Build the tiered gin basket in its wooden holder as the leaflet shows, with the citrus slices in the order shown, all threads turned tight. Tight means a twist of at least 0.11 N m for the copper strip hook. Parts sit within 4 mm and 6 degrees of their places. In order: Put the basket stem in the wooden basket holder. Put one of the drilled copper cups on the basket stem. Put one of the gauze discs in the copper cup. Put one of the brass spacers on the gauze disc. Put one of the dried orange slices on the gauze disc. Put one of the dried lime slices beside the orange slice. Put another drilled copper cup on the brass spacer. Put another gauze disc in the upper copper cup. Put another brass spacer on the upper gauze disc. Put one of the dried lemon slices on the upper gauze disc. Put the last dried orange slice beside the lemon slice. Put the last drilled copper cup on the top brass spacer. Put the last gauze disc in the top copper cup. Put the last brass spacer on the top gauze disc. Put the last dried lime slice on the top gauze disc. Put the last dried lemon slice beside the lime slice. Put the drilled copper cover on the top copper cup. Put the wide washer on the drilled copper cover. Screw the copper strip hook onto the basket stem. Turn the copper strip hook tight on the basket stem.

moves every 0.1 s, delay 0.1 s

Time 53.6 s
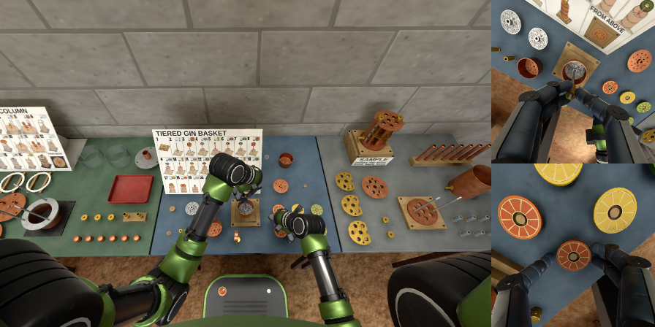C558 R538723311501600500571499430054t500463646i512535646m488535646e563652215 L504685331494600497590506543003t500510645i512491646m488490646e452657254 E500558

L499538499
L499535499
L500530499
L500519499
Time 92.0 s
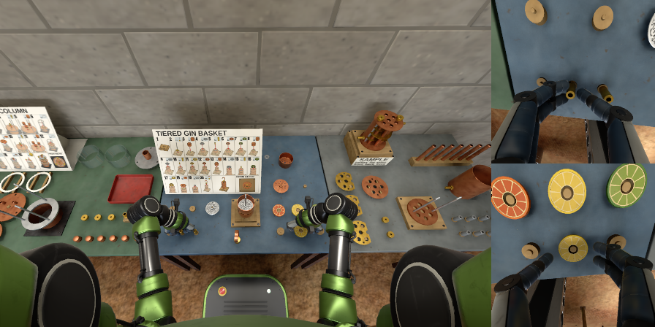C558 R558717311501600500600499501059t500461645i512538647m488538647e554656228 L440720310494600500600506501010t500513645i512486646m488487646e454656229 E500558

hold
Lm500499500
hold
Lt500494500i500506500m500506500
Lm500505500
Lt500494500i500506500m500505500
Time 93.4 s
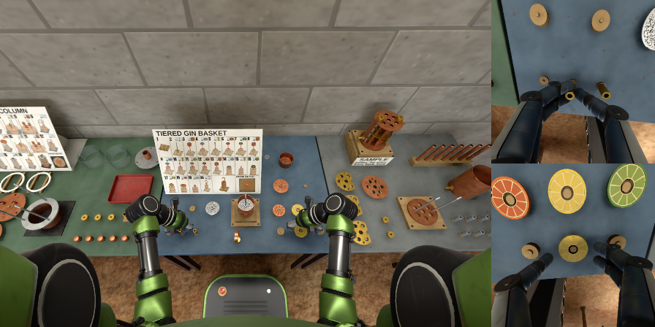C558 R558717311501600500600499501059t500461645i512538647m488538647e554656228 L441716310494600500600506502002t500510645i512492646m488489647e454656228 E500558

L540458511500491500500
L549461514500490499500m500504498
L554463516500490499500t500495498m500505498
L556464517501489499500t500494497i500504498
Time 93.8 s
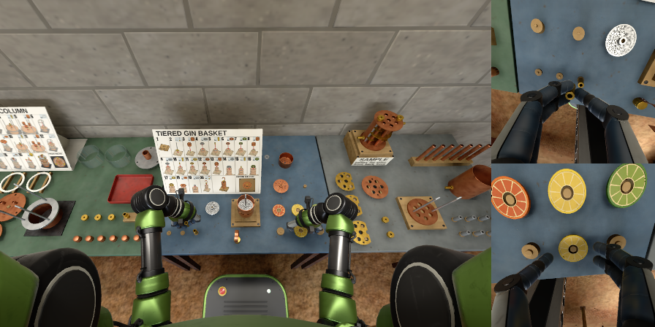C558 R558717311501600500600499501059t500461645i512538647m488538647e554656228 L451703313493600499599507510002t500510645i512492646m488490647e451656227 E500558

L557464517501489499500m500505498
L558465516501489499500
L558465516500489499500
L558464516500489499500
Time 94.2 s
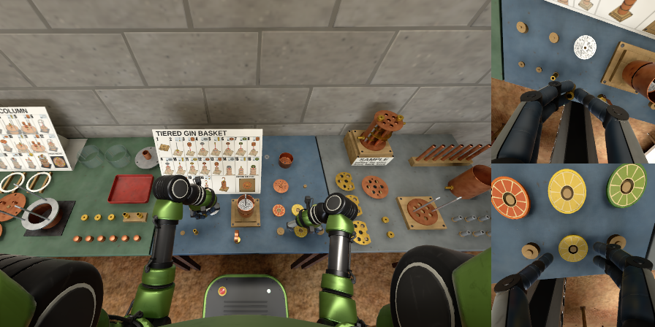C558 R558717311501600500600499501059t500461645i512538647m488538647e554656228 L470691319493600499597507522001t500509645i512492646m488490647e446657233 E500558

L557464516500489498500t500496499i500503499
L556465516501490498500t500497499i500502499m500504499
L554466515501490499500
L548470513500491499500
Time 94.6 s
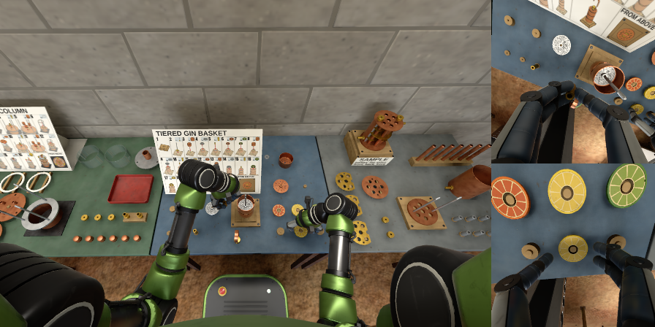C558 R558717311501600500600499501059t500461645i512538647m488538647e554656228 L488680325494600498594506534002t500510645i512492646m488490647e448658245 E500558

L538476510500493499500
L526483506500495499500
L514490503
hold
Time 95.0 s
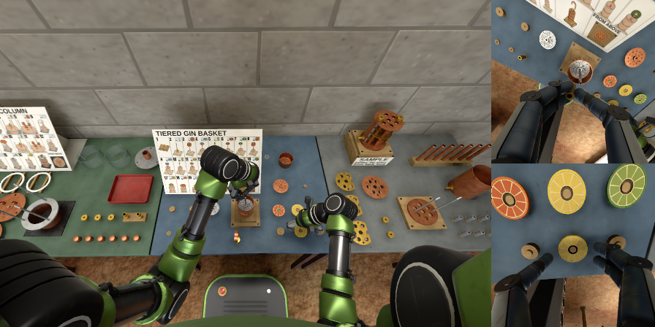C558 R558717311501600500600499501059t500461645i512538647m488538647e553656228 L502672329495600498591506542002t500510645i512492646m488490647e453657256 E500558

hold
hold
R499504499m500499500 L501502503498500501500
R499508500t500504500i500497500m500497500 L502504506496500502500
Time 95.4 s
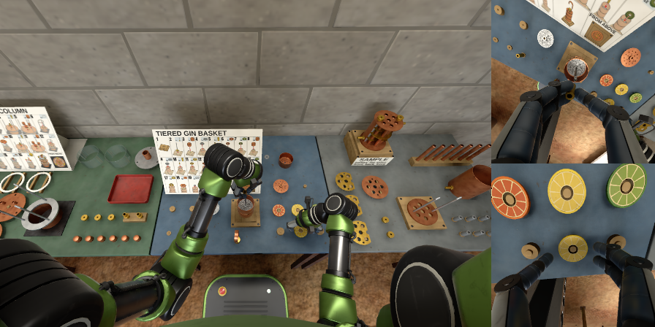C558 R558717311501600500600499501059t500461645i512538647m488538647e554656228 L503671329495600498590505543002t500510645i512492646m488490647e454657257 E500558

R499512500500499499500t500503500i500498500m500498500 L502505506495500502500
R500513500t500505499i500496499m500496499 L502504505
R500511499t500501500i500499500m500499500 L501505502
R499509498t500499500 L500506500499500500500
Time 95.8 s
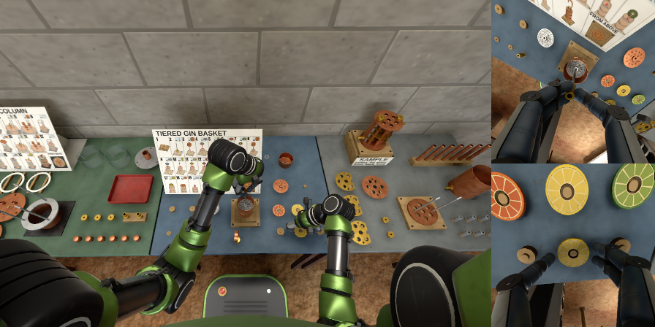C558 R558721311502600500600498502052t500465645i512535646m488535646e554656228 L504672331493600493590509543002t500510645i512492646m488490647e456656260 E500558

R499506499 L499508499
L499510499
L499514499
L500518499
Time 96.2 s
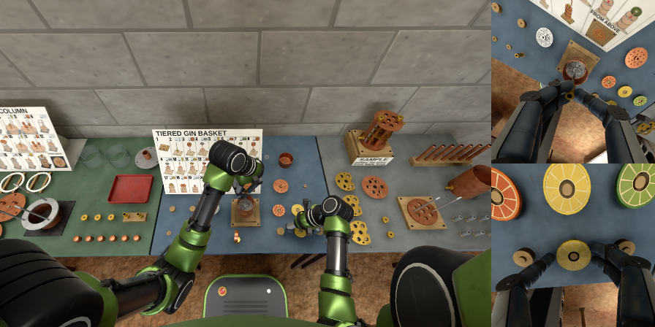C558 R558723311502600500600498502054t500464645i512535647m488535647e554656228 L504675331493599492590509543002t500510645i512492646m488490647e455656260 E500558

R500499499 L500515499
L500509499
hold
hold
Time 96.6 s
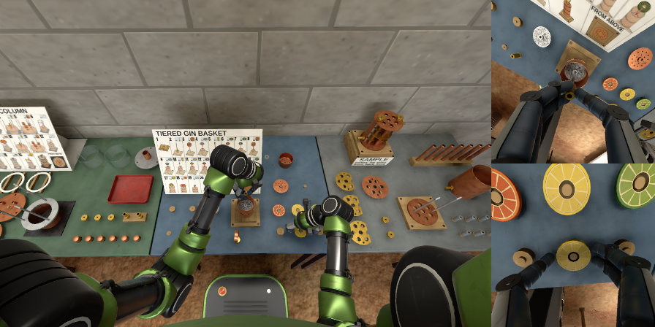C558 R558723311502600500600498502054t500464645i512535647m488535647e554656228 L504680331493599492590510543002t500510645i512492646m488490647e454656258 E500558

hold
L499510499
L499521499
L499532499
L500537499
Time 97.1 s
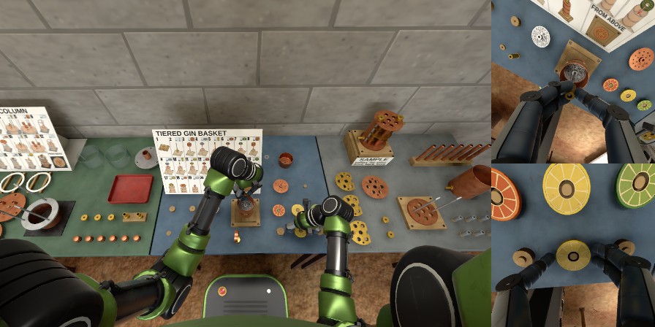C558 R558723311502600500600498502054t500464645i512535647m488535647e554656228 L504683331493599492590510543002t500510645i512492646m488490647e454657257 E500558

L500536498
L500531499
L499521499
hold
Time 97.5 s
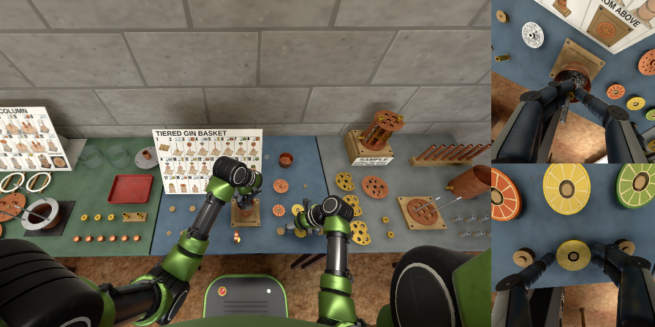C558 R558723311502600500600498502054t500464645i512535647m488535647e554656228 L504694331493599492590510543002t500510645i512492646m488490647e452657254 E500558

hold
hold
hold
Rt500504500i500496500m500496500
Rt500505500i500495500m500495500 Lt500499499i500499500m500501499
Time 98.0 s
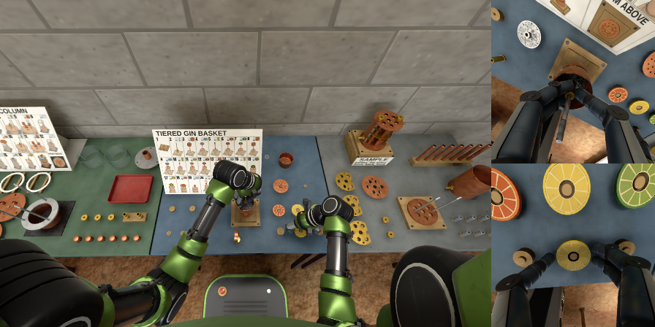C558 R558723311502600500600498502054t500464645i512535647m488535647e554656228 L504697331493599492590509543002t500510645i512492646m488490647e452657254 E500558

Rt500505500i500495500m500495500 Lt500505500i500494500m500497499
Rt500505500i500495500m500495500 Lt500508501i500491501m500493500
Rt500499500i500495500m500499500 Lt500508501i500491501
Rt500501500i500499500m500498500 Lm500495500
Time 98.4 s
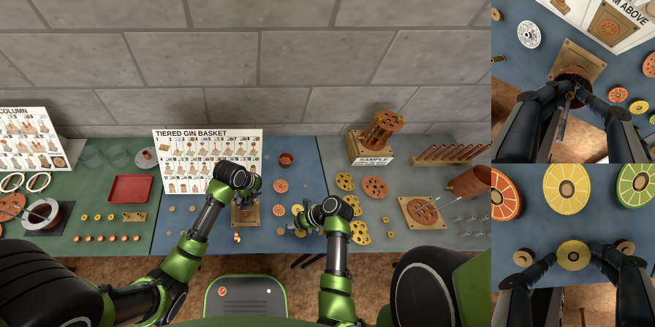C558 R558723311502600500600498502046t500468645i512531647m488531647e554656228 L504697331493599492590509543010t500514645i512487646m488487646e452657253 E500558

Rt500505499i500497499m500496499 Lt500502500i500498500m500498500
Rt500509499i500496499m500494499
R499498499 L500498498t500501500
R499488499i500495499 L500489497
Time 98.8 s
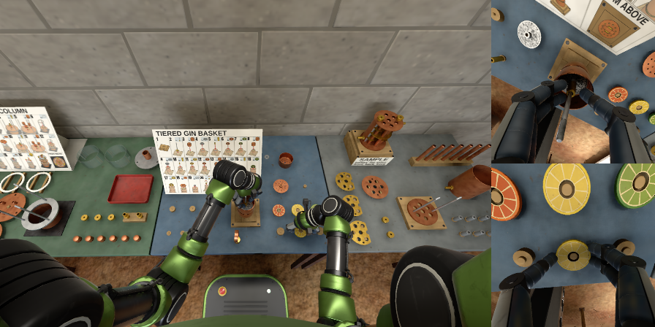C558 R558723311502600500600498502044t500468645i512530647m488531647e554656228 L504697331493599492590509543019t500518646i512482647m488482647e452657254 E500558

R497476500500501500500m500494499 L500478492
R488462502500504500500 L498468480501500500500
R476453505500507500500 L493463468
R466448507500509500500 L479462472502500499500t500499500
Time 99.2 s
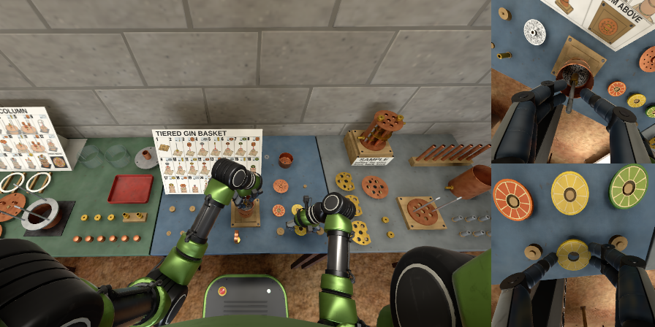C558 R556715312502600500600498500044t500469646i512530647m488531647e554656227 L504690328493600493590509543020t500519646i512482647m488482647e451657252 E500558

R459446509500511500500 L463464484
R456446510500511501500 L450471500502500499500
R455446511500512501500 L443482511502500499500
R455446511501512501500 L445503512502500499500
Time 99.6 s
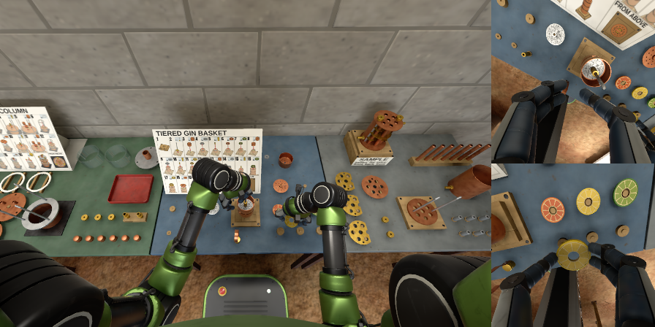C558 R543698316503600500599497488044t500469646i512530647m488531647e557656228 L492679324495600496590507543019t500518646i512482647m488482647e448658247 E500558

R455446511500512501500 L451524509502500499500
R453447511500512501500 L461543503502500499500
R451451511500513501500 L469554498502500499500
R447464511500513501500 L475558496
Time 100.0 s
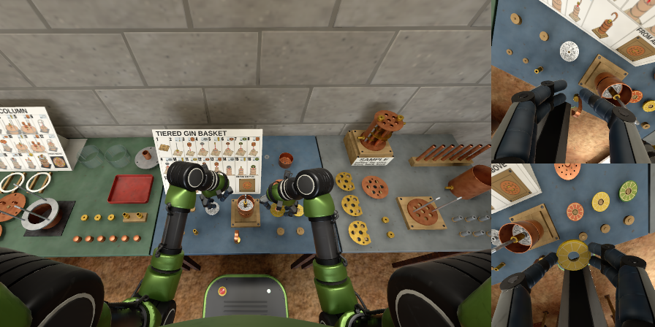C558 R529681319503600500597497475044t500469646i512530647m488531647e560657235 L477687327497600497590504543019t500518646i512482647m488482647e447657241 E500558

R444479512501513501500 L478556495502499499500
R451494511501511501500 L483547496
R461504509501508501500 L487535496
R477505505500505501500 L493521497
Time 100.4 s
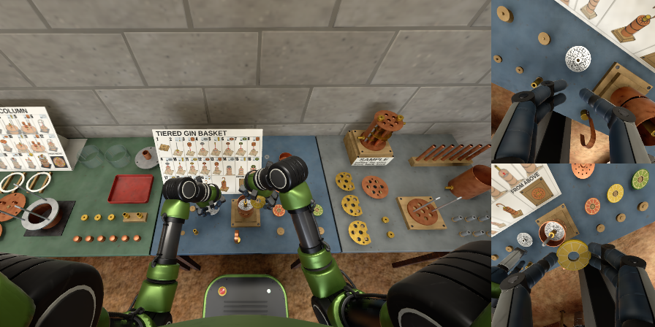C558 R512674323502600500592498461044t500469646i512530647m488531647e558658246 L470704326498600499590502544019t500518646i512482647m488482647e447657234 E500558

R489504501 L497510498501500500500
hold
R499500499
R500500499501500501500
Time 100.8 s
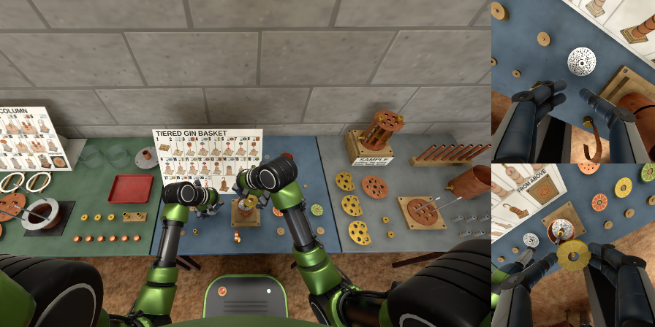C558 R508675324502600499591498459044t500469646i512530647m488531647e557657248 L469708326498600500590502544019t500518646i512482647m488482647e447657232 E500558

hold
hold
R500499499500500500500
hold
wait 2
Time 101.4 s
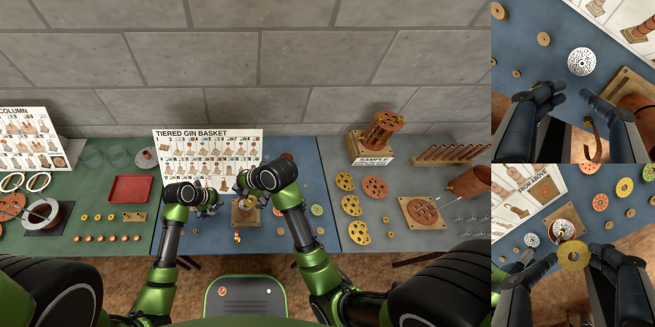C558 R507675324501600500591499458044t500469646i512530647m488531647e557657248 L469708326498600500590502544019t500518646i512482647m488482647e447657232 E500558

L500499498
hold
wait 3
R497501504
R494502509499500501500
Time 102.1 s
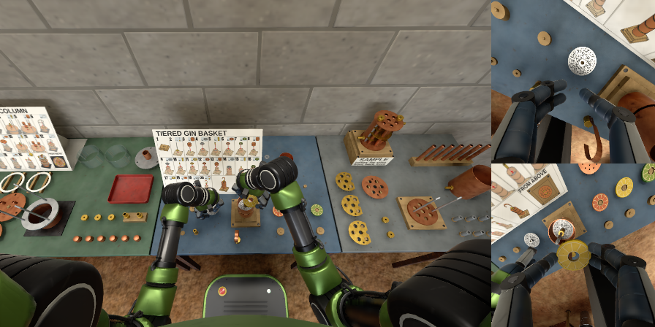C558 R507675324501600500591499458044t500469646i512530647m488531647e557657248 L469708325498600500590502544019t500518646i512482647m488482647e447656232 E500558

R491502514498500501500
R489502516498500502500
R491502513
R493503509499500501500
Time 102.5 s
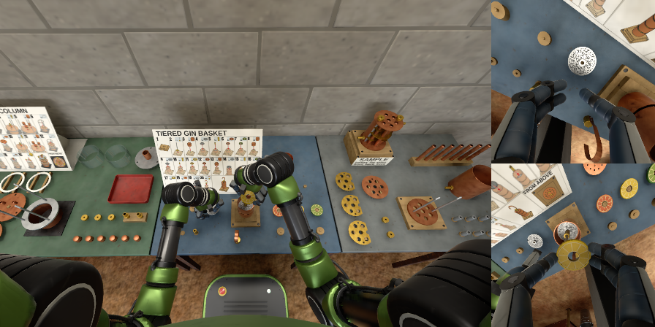C558 R505676328500600498591499459044t500469646i512530647m488531647e555657252 L469708325498600500590502544019t500518646i512482647m488482647e447656232 E500558

R497512504
R499522501
R500533499
R501538499
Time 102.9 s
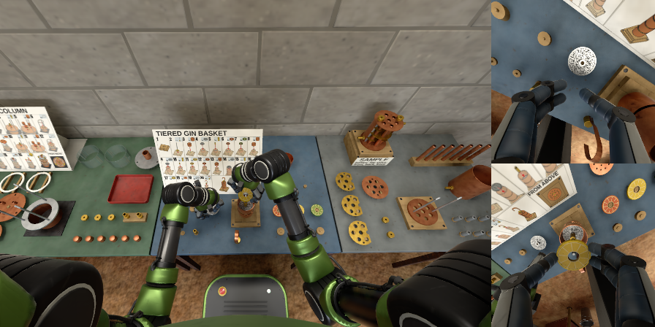C558 R503679331499600497591499459044t500469646i512530647m488531647e555657254 L469708325498600500590502544019t500518646i512482647m488482647e447656232 E500558

R500537499
R501533499
R500522499
R500512499
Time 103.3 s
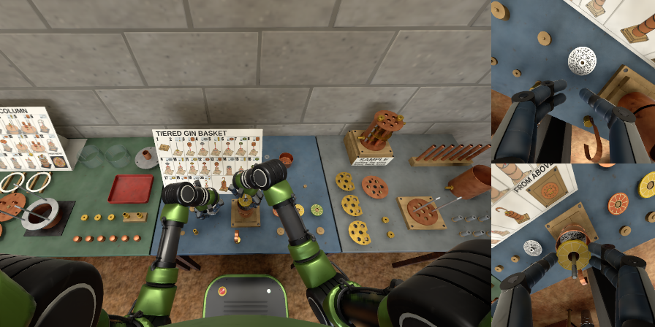C558 R503691331499600497591499459044t500469646i512530647m488531647e556657250 L469708325498600500590502544019t500518646i512482647m488482647e447656232 E500558

R500504499
hold
hold
Rt500505499i500496499m500495499
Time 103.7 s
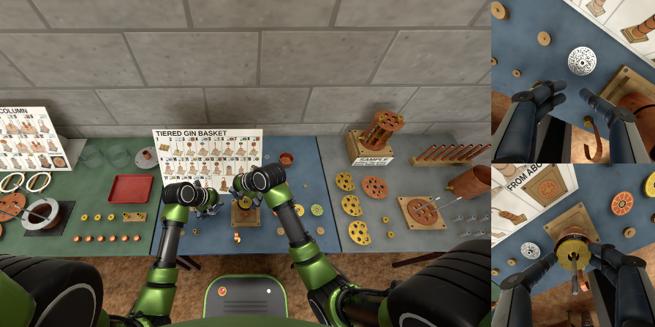C558 R503695331499600497591499459044t500469646i512530647m488531647e557657250 L469708325498600500590502544019t500518646i512482647m488482647e447656232 E500558

Rt500502500i500499500m500498500
Rt500499500i500501500m500501500
Rt500498500i500502500m500502500
Rt500497500i500504500m500504500
Rt500496500i500505500m500504500
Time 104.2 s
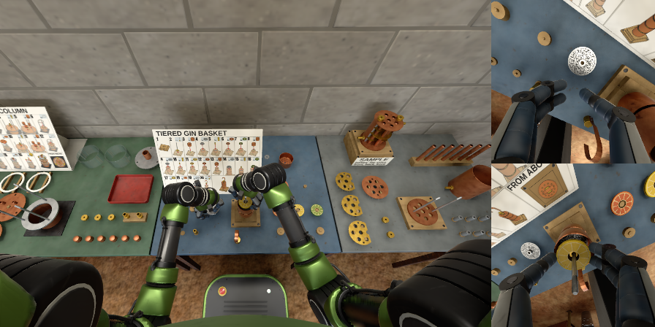C558 R503695331499600497591499459048t500467646i512531647m488532647e557657249 L469708325498600500590502544019t500518646i512482647m488482647e447656232 E500558

Rt500494500i500507500m500506500
Ri500505500
hold
hold
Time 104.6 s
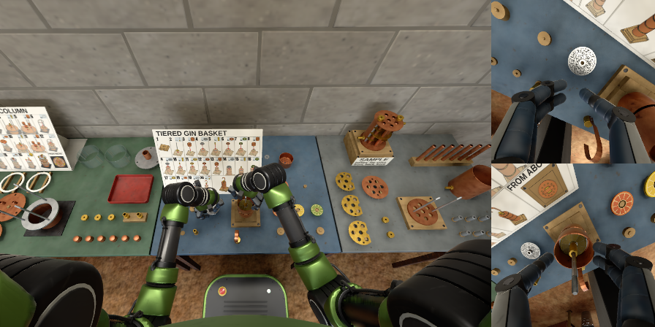C558 R503695331499600497591499459060t500461646i512538647m488538647e557657249 L469708325498600500590502544019t500518646i512482647m488482647e447656232 E500558

R501498500
R503492504500501500500
R507486511500503500500
R516490524500506500500
R527500534501510499500
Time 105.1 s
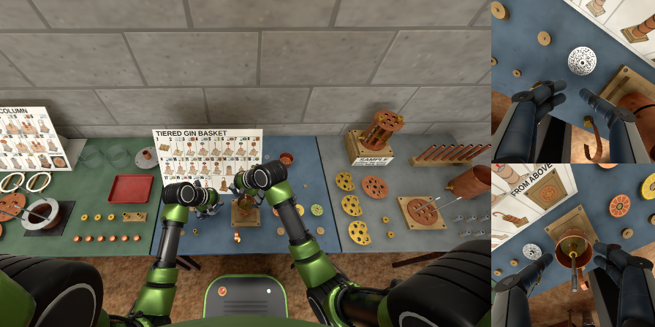C558 R504692333499600497590499457061t500461646i512538647m488539647e556657251 L469708325498600500590502544019t500518646i512482647m488482647e447656232 E500558

R538517526501513499500
R546530511501514499500
R550539494501514499500
R551543484502513499500
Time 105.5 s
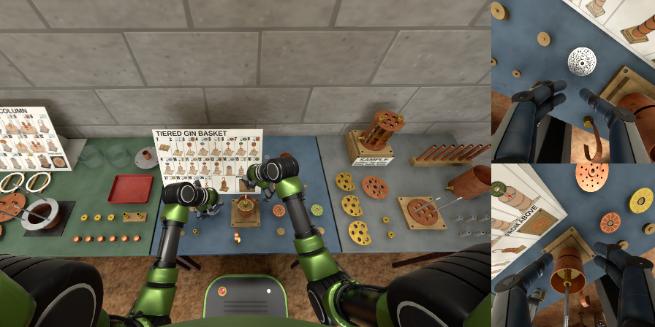C558 R516698340499600497583499445061t500461646i512538647m488539647e556657252 L469708325498600500590502544019t500518646i512482647m488482647e447656231 E500558

R549543480502512498500
R546542479501511498500
R538535483501510499500 L500500500
R529527487501508499500
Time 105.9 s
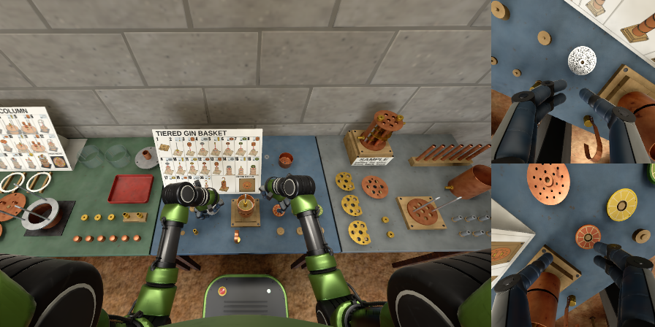C558 R532712335500600499575499434061t500461646i512538647m488539647e559657241 L469708325498600500590502544019t500518646i512482647m488482647e447656232 E500558

R518516492
hold
hold
hold
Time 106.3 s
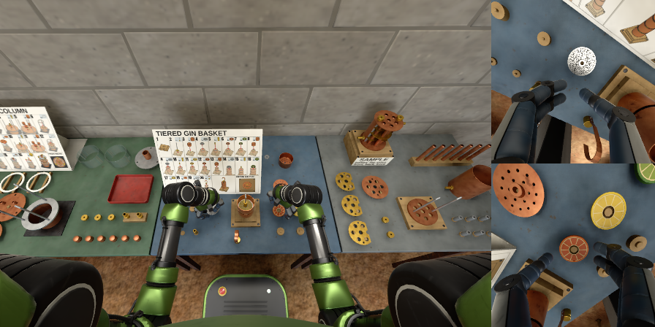C558 R538717333501600499571499430061t500461646i512538647m488539647e559657235 L469708325498600500590502544019t500518646i512482647m488482647e447657232 E500558

hold
R500504499t500503500i500497500m500497500
R499508499t500504499m500497499
R499512499t500503500
R499513499t500503500i500497500m500497500
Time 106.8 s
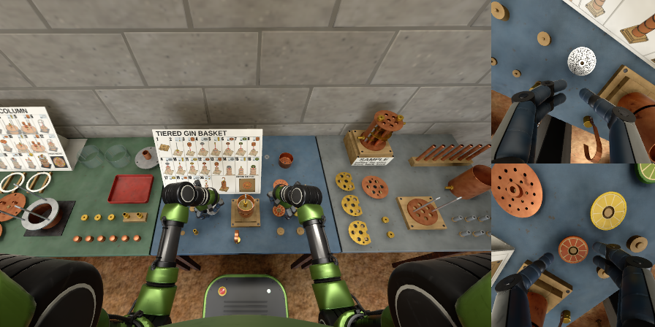C558 R538718333501600499571499430057t500463646i512537647m488537647e560657235 L469708325498600500590502544019t500518646i512482647m488482647e447657232 E500558

R500511499t500500501i500499500m500499500
R500509499t500499500
R500505499t500499500
hold
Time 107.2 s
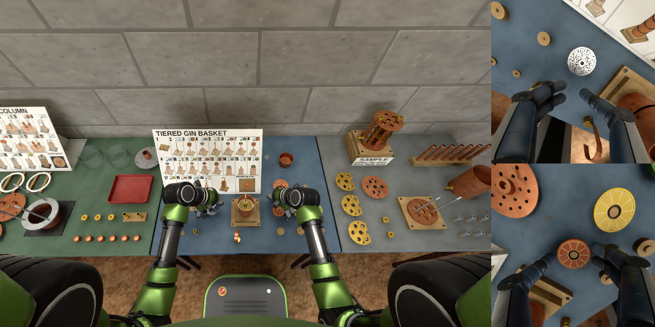C558 R538722333501600499571499430053t500464646i512535647m488535646e560657235 L469708325498600500590502544019t500518646i512482647m488482647e447657232 E500558

hold
hold
Rt500504500i500496500m500496500
Rt500505500i500495500m500495500
Rt500505500i500495500m500495500
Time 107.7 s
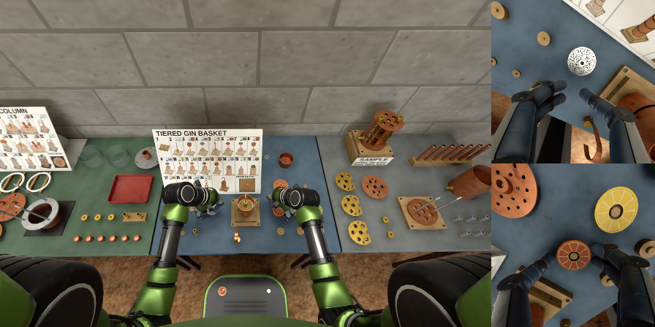C558 R538723333501600499571499430051t500465646i512533647m488533646e560657235 L469708325498600500590502544019t500518646i512482647m488482647e447657232 E500558

Rt500506500i500495500m500495500
Rt500501500i500499500m500499500
R500500499t500504499i500497499m500498500
Rt500507498i500494499m500495499
hold
R500498499t500507498m500494499
R500488499i500493499
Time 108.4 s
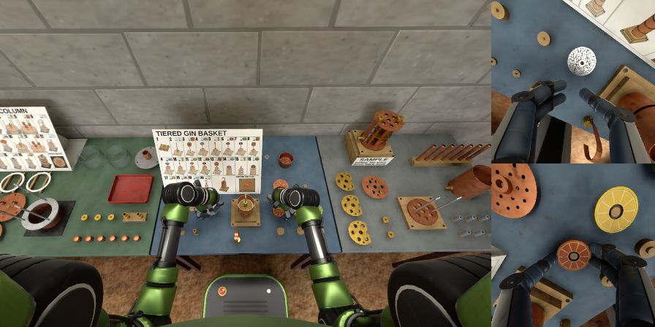C558 R538723333501600499571499430045t500469645i512531647m488530647e560657235 L469708325498600500590502544019t500518646i512482647m488482647e447657232 E500558

R499475498500499500500
R496459494500497500500
R491447490500494500500
R487440485500492500500
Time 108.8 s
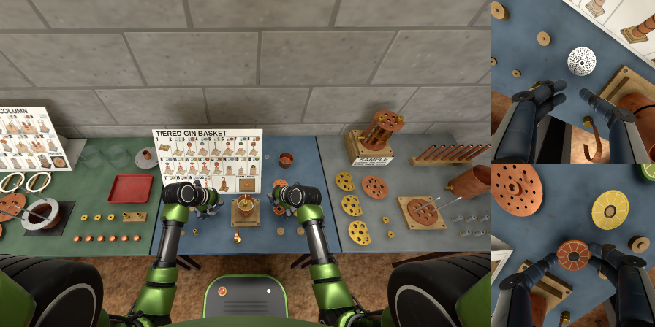C558 R537717332501600499572499431044t500469645i512531647m488530647e560657234 L469708325498600500590502544019t500518646i512482647m488482647e447657232 E500558

R485436483500490500500
R484434482499489500500
R481435482499488500500
R474438484499488500500
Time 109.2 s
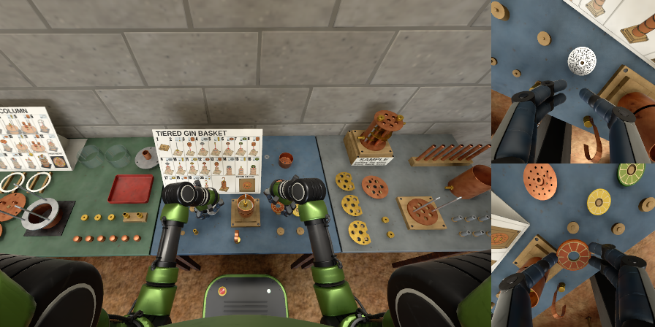C558 R533697327501600500579499439044t500469645i512531647m488530647e561657233 L469708325498600500590502544019t500518646i512482647m488482647e447657232 E500558

R464445487499487500500
R453459493499487500500
R447474498499488500500
R450487501500491500500
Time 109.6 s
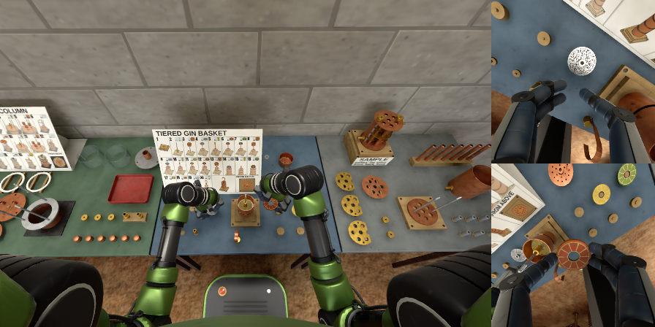C558 R523679323502600500587498450044t500469645i512531647m488530647e560657239 L469708325498600500590502544019t500518646i512482647m488482647e447657232 E500558

R460494502500493500500
R475498501
hold
R496499500
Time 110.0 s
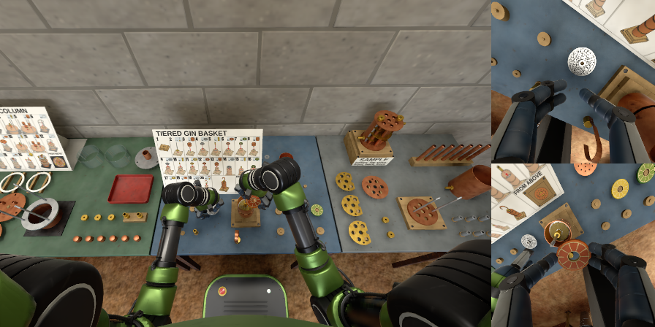C558 R509675324502600500591498458044t500469645i512531647m488530647e558658247 L469708325498600500590502544019t500518646i512482647m488482647e447657232 E500558

hold
hold
hold
R496501504499500500500
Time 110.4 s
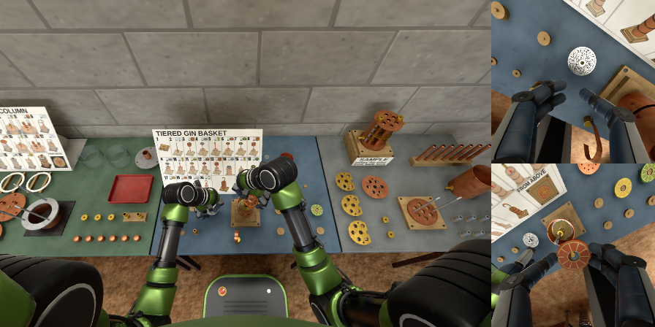C558 R508675324502600500591498459044t500469645i512531647m488530647e557657248 L469708325498600500590502544019t500518646i512482647m488482647e447656232 E500558

R493502509
R489502514498500500500
R488502516498500500500
R490502514498500500500
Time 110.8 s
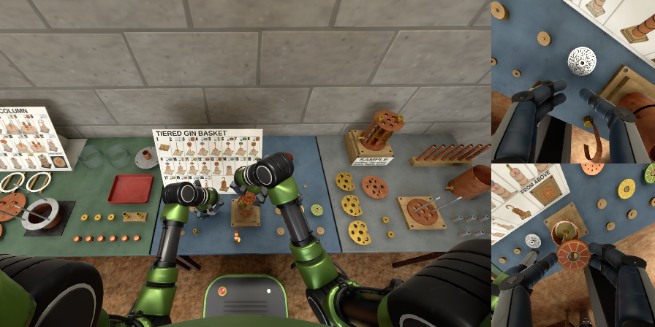C558 R505676328502600498591497459044t500469645i512531647m488530647e556657251 L469708325498600500590502544019t500518646i512482647m488482647e447656232 E500558

R493503509
R496512504
R498522501
R500533500
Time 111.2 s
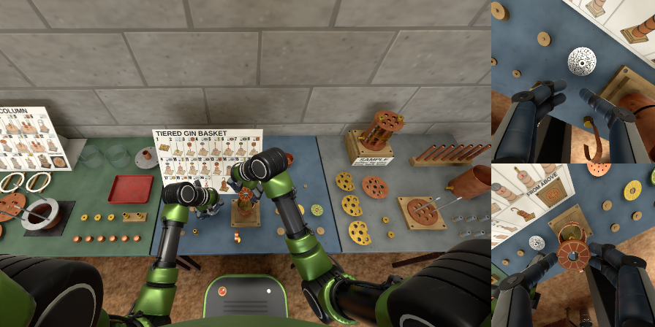C558 R503678331502600496591497459044t500469645i512531647m488530647e554657255 L469708325498600500590502544019t500518646i512482647m488482647e447656232 E500558

R501538499
R501538499
R500533499
R500522499
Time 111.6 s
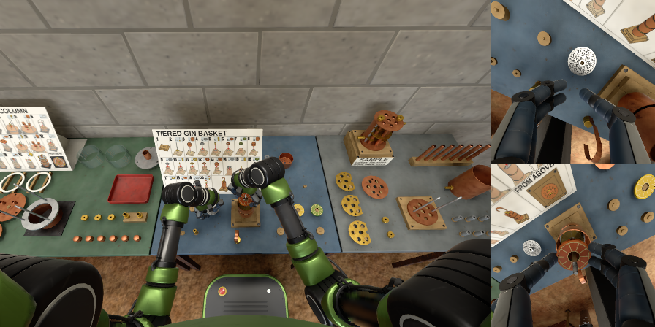C558 R503690331502600496591496459044t500469645i512531647m488530647e555657252 L469708325498600500590502544019t500518646i512482647m488482647e447656232 E500558

hold
hold
hold
hold
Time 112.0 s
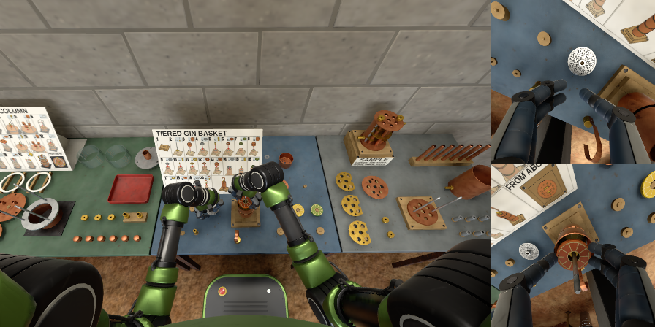C558 R503695331502600496591497459044t500469645i512531647m488530647e556657251 L469708325498600500590502544019t500518646i512482647m488482647e447656232 E500558

Rt500505500i500495499m500496499
Rt500502500i500498500m500499500
Rt500499500i500501500m500501500
Rt500498500i500502500m500502500
Rt500497500i500504500m500503500
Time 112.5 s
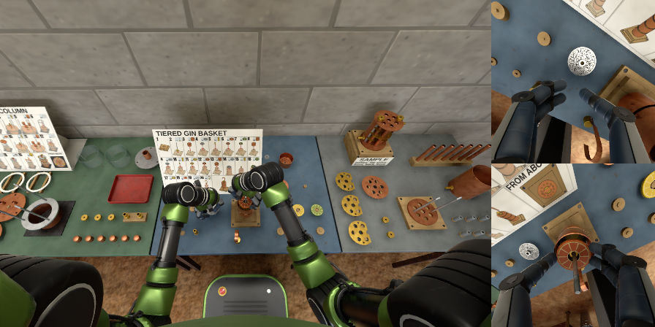C558 R503695331502600496591497459047t500467645i512532647m488531647e556657250 L469708325498600500590502544019t500518646i512482647m488482647e447656232 E500558

Rt500496500i500505500m500505500
Rt500489500i500512500m500512500
Rt500489500i500511500m500512500
hold
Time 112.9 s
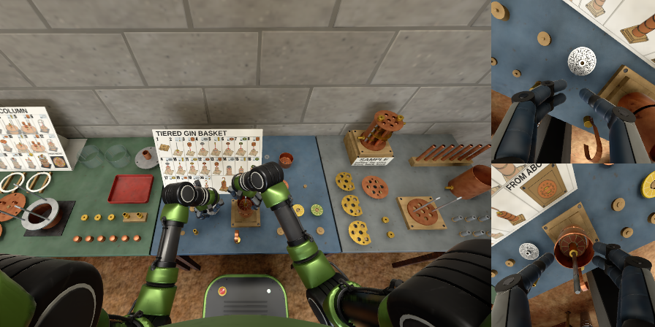C558 R503694331502600496591497459063t500460646i512540647m488539647e556657251 L469708325498600500590502544019t500518646i512482647m488482647e447656232 E500558

Rt500496500
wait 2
R501499500
R505493503
R512488509
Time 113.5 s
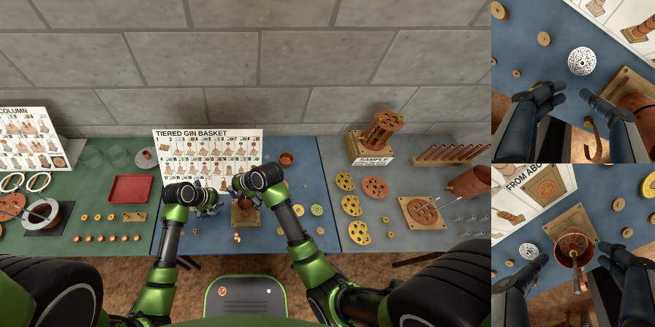C558 R503694331502600496591497459074t500454646i512545647m488545647e556657251 L469708325498600500590502544019t500518646i512482647m488482647e447656232 E500558

R526491521
R539499532
R549506540
R553509544501500500500
